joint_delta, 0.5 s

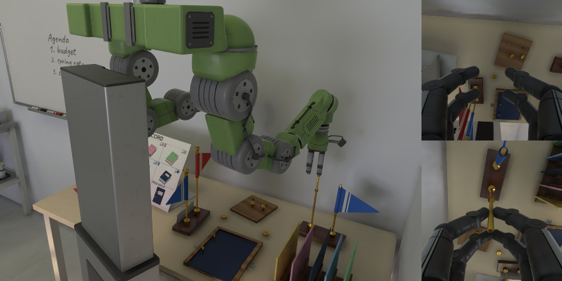R joints -6 21 37 58 64 -153 -138, 594 -148 268, 1 -1 -100, -88 -48 0, 2, tips 18 -10 146, 18 8 146, -18 6 146, -18 -6 146. L joints 0 0 87 27 119 149 -130, 547 195 334, 0 0 -100, 35 -94 0, 34, tips 18 25 147, 18 -25 146, -18 -25 146, -18 25 146. Torso joints 836. Base. Camera -428 -737 815, 62 70 -36, 75 -66 2

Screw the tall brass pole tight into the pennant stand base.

R495505533441451553727498t500506497i500491496m500492496r500508496 L500500500500500500500501i500500501m500500501r500501501 B500500500
